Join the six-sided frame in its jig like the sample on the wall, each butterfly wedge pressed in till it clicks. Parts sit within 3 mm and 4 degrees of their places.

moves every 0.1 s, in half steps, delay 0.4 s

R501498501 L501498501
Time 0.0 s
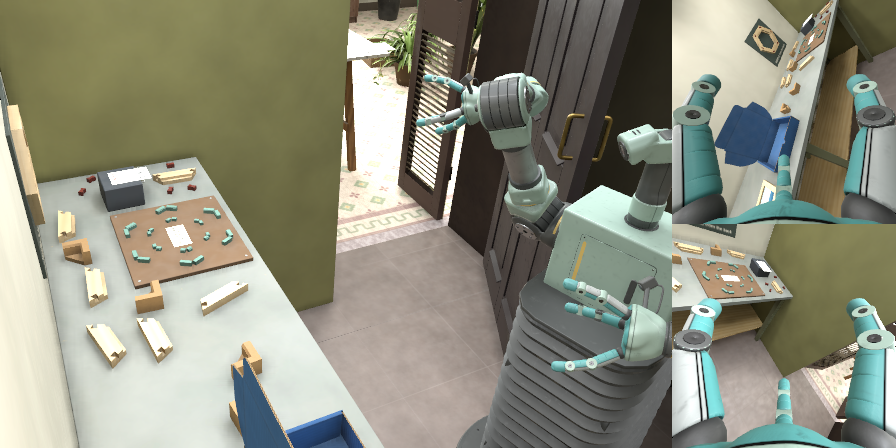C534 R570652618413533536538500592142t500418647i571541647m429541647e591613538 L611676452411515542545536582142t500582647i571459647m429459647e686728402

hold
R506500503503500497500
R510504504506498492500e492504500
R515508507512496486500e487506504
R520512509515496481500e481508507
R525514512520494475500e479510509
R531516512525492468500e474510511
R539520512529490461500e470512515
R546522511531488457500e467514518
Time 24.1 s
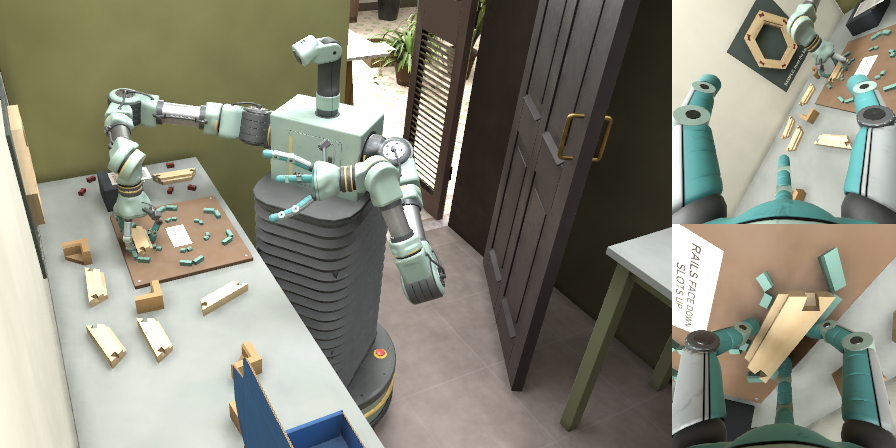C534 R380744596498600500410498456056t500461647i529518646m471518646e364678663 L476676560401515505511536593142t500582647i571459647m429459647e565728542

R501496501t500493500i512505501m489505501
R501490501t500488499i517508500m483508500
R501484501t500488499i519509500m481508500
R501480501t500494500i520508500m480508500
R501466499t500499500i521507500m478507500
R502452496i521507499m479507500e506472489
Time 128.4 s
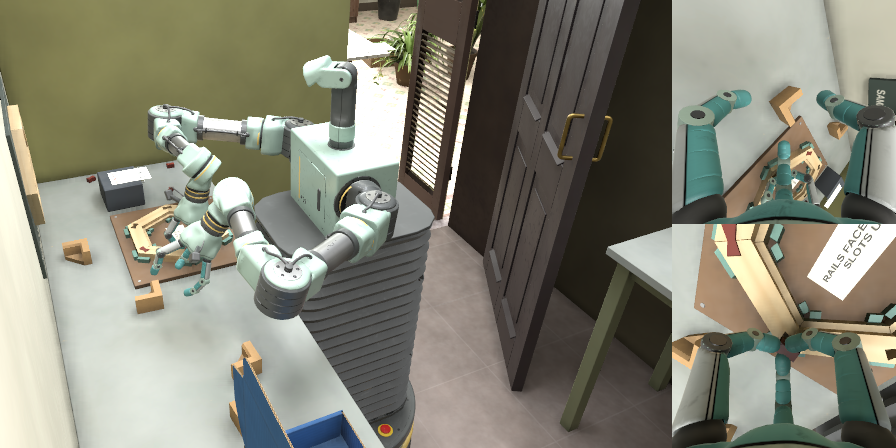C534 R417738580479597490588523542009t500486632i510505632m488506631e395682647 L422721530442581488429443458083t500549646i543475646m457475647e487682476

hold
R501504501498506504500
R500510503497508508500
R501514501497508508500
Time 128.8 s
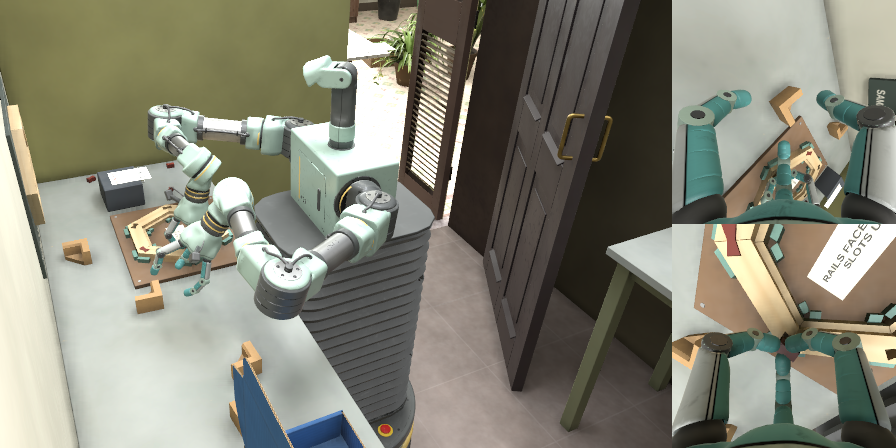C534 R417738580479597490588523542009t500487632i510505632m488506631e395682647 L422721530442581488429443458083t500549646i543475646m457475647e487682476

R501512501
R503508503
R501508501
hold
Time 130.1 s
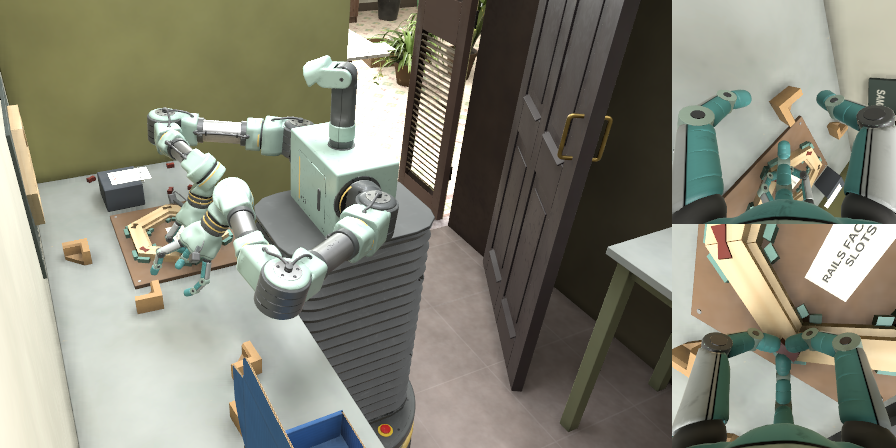C534 R417742580474596490588528538009t500487632i510505632m488506631e395684646 L422721530442581488429443458083t500549646i543475646m457475647e487682476

Ri504502500m499501500
hold
Ri502502500
hold
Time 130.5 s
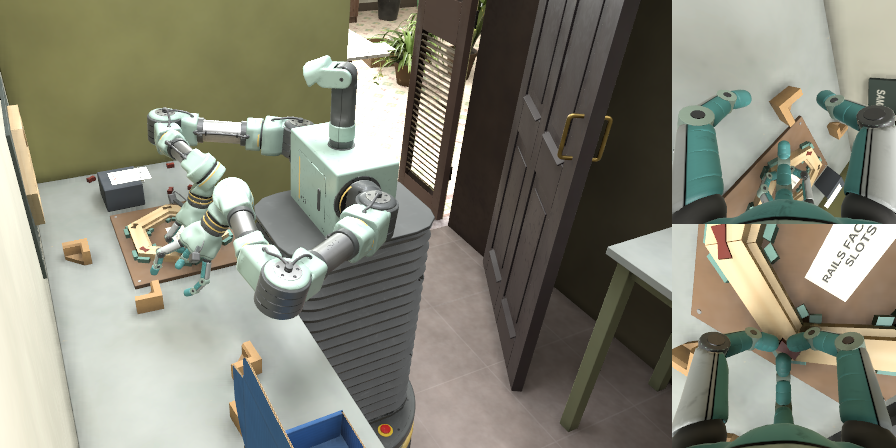C534 R417742580474596490588528538015t500484632i512506632m485507632e395684646 L422721530442581488429443458083t500549646i543475646m457475647e487682476

hold
R501492501t500496500i504503500m497502500
R501486501m497502501
R501478501m497502501
R501470501
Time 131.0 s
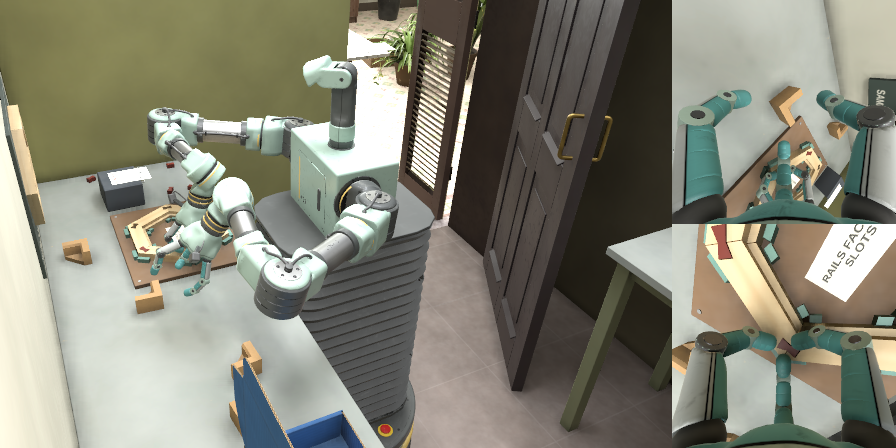C534 R417742580474596490588528538020t500482632i516508632m484508632e395683646 L422721530442581488429443458083t500549646i543475646m457475647e487682476

R497458506i500500501
R493444513500504500500
R480430525497514500500i499500500
R469422537494524497500t500500501
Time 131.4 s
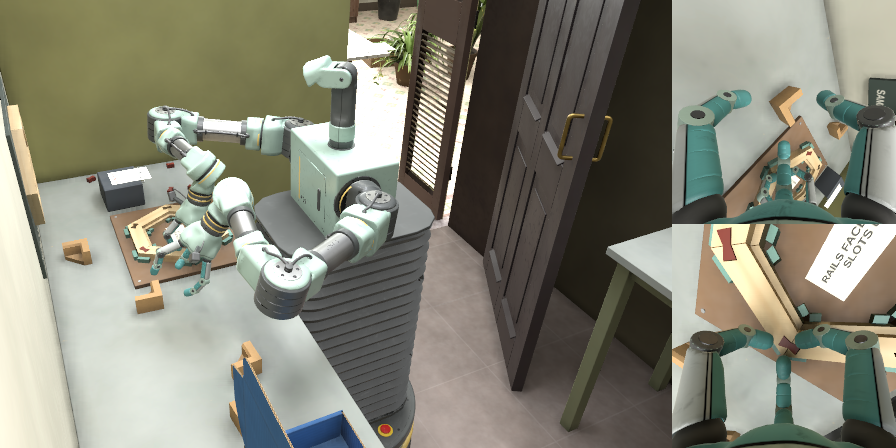C534 R417740581474596490588528538027t500478632i519511632m482510632e395682646 L422721530442581488429443458083t500549646i543475646m457475647e487682476

R459424547489534497500
R456432553487540498500
R452444557484544501500
R450452561483544502500
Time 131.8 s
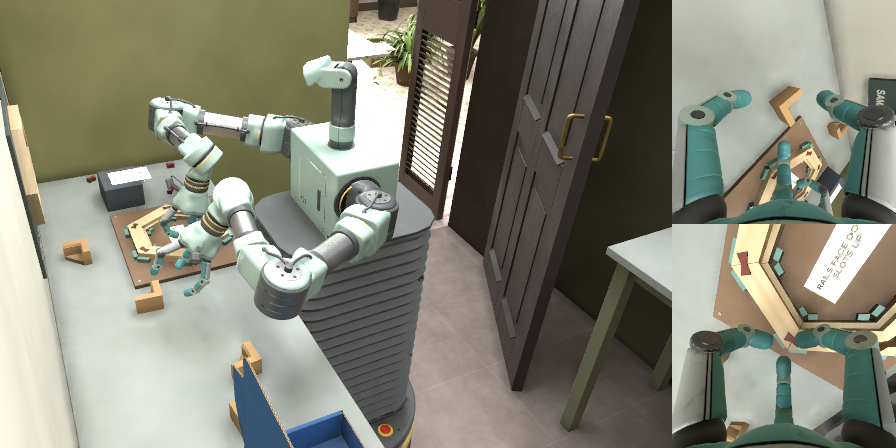C534 R414730583474596490590528534028t500478632i519511633m481510633e396677649 L422721530442581488429443458083t500549646i543475646m457475647e487682476

R447462564482544504500
R446468565483544505500
R445480564483544508500
R445486564483542511500
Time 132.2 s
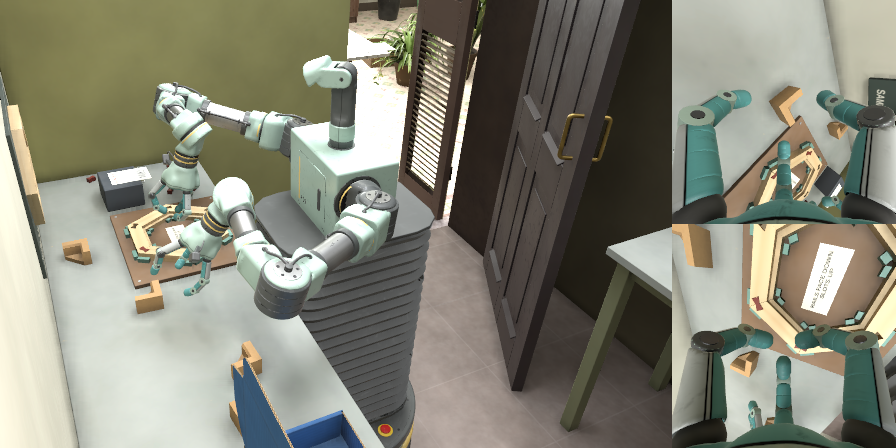C534 R406719592473595489595529509027t500478633i519511632m481510633e398672662 L422721530442581488429443458083t500549646i543475646m457475647e487682476

R446494565480540514500
R446496565481540515500
R445498566481542515500
R445498566481542512500
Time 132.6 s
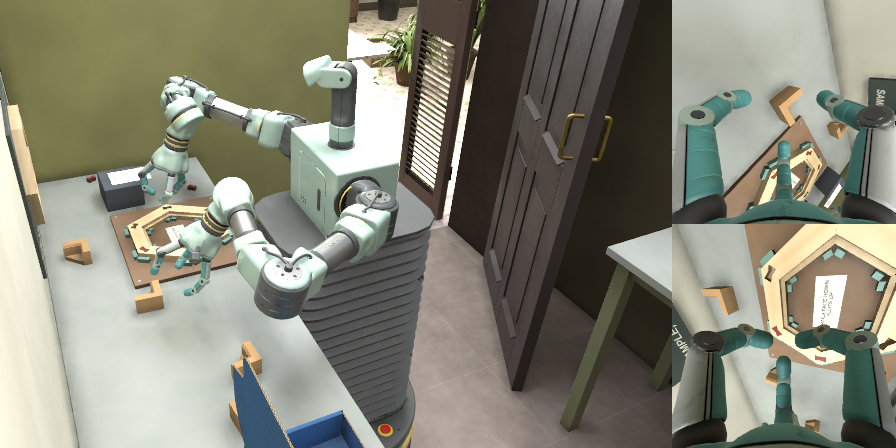C534 R396714603466593486593531480027t500478633i519511632m481510633e401672676 L422721531442581488429443458083t500549646i543475646m457475647e487682476

R442498566483542511500
R442498566481542509500
R440498568483542508500
R439498569483544508500
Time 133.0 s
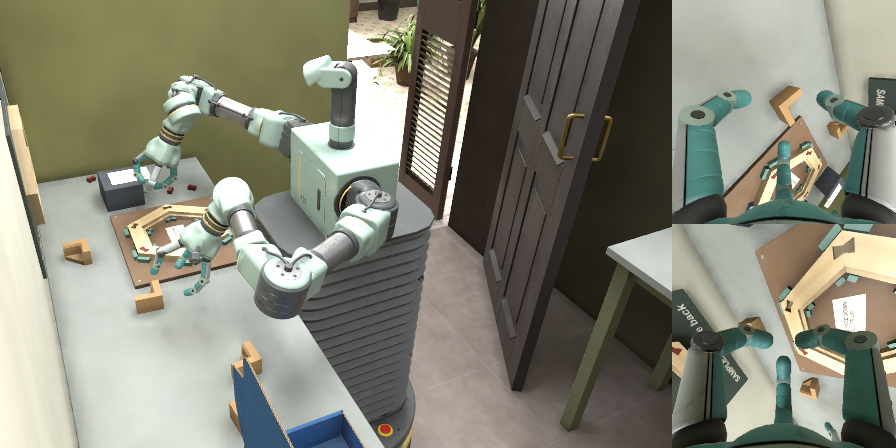C534 R385713615455588486582534454027t500478633i519511632m481510633e405676690 L422721531442581488429443458083t500549646i543475646m457475647e487683476

R439498569484544507500
R439496569484544504500
R439498569484544501500
R437496571483544497500
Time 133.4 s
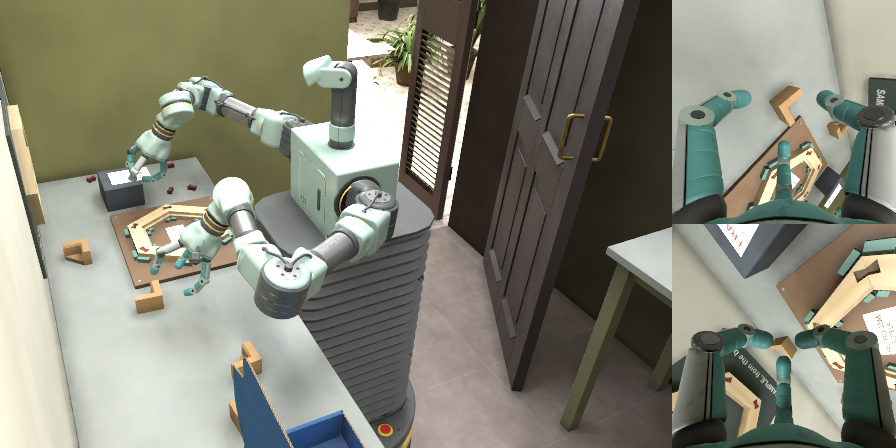C534 R374714627447584488565532431027t500478633i519511632m481510633e410681700 L421721531442581488429443458083t500549646i543475646m457475647e487683476

R439498569485544493500
R439496569486544488500e504494504
R439496566488544487500e497494497
R439494566488542487500 Le499510499
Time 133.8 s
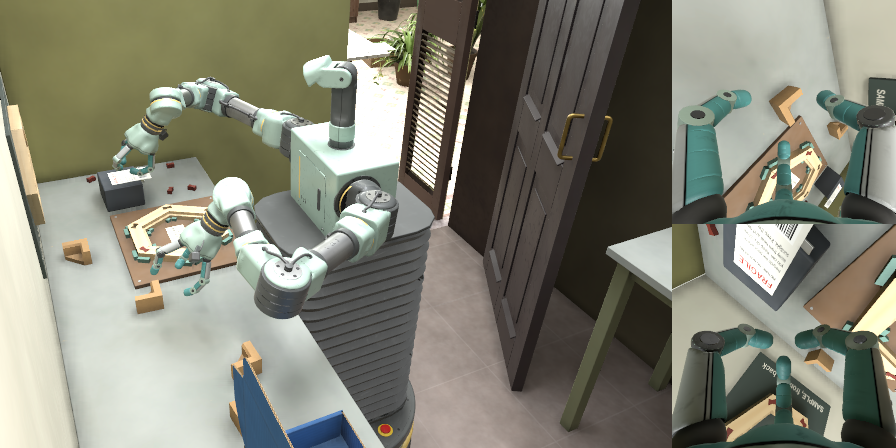C534 R363714639444582495544525414027t500478633i519511632m481510633e414684707 L421721531442581488429443458083t500549646i543475646m457475647e487683476

R440496565488542487500
R440500565488542487500
R442504564489544486500
R442508564489544486500
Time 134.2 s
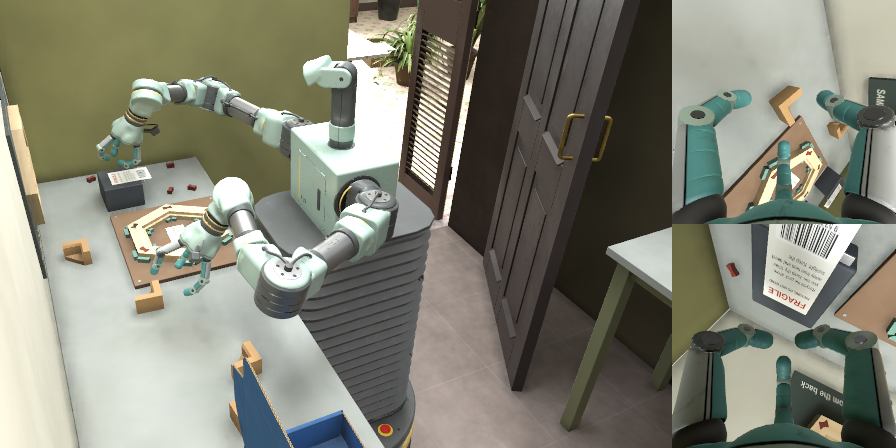C534 R351714652449586502520514403027t500478633i519511632m481510633e416684708 L421721531442581488429443458083t500549646i543475646m457475647e487683476

R445516561489544486500
R446524559489544486500
R449536554492544486500
R452544551493544484500
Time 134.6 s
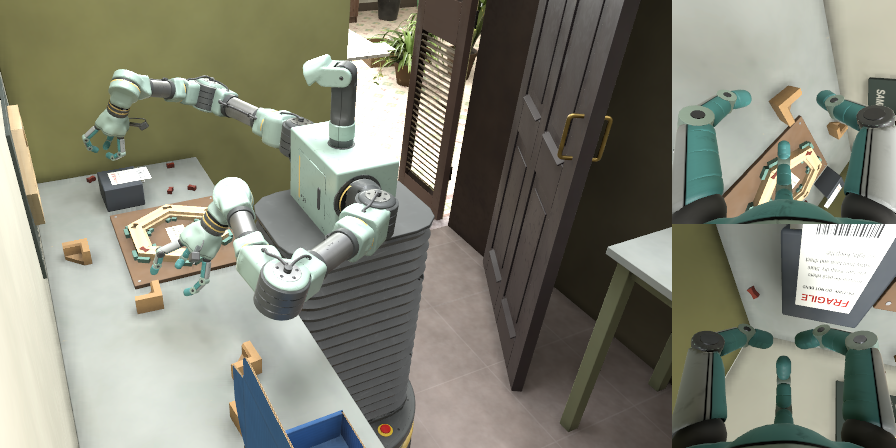C534 R340715664459591507495506400027t500478633i519511632m481510633e414684706 L421721531442581488429443458083t500549646i543475646m457475647e487683476

R456556547493544487500
R461566543493542490500
R471584536496534496500
R480592525497524497500
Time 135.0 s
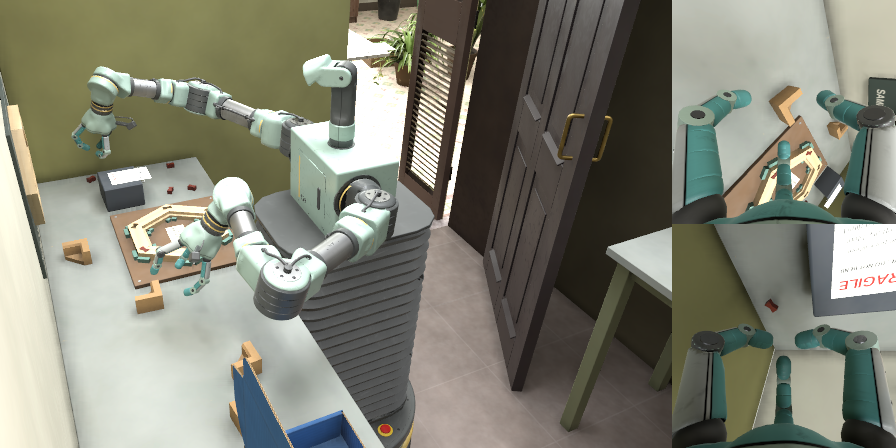C534 R331720674471595511469501405027t500478633i519511632m481510633e409683700 L421721531442581488429443458083t500549646i543475646m457475647e487683476

R491580514
R498556507
R503528500500502503500
hold
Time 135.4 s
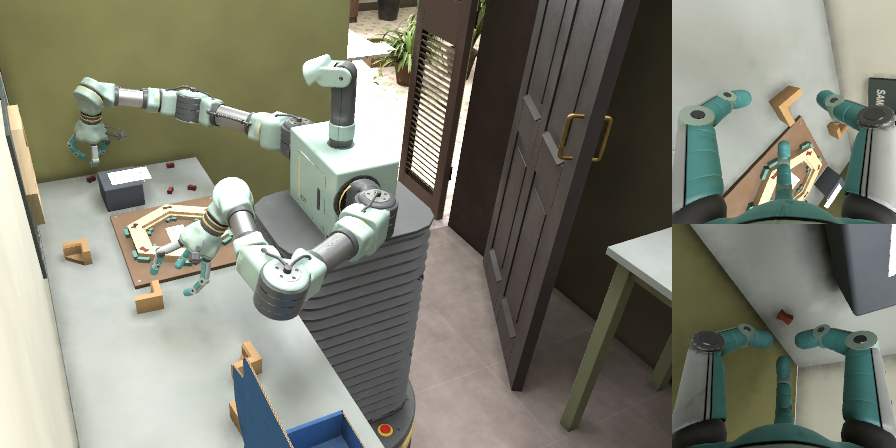C534 R324733681480597513448501415027t500478633i519511632m481510633e404687690 L421721531442581488429443458083t500549646i543475646m457475647e487683476

hold
hold
hold
hold
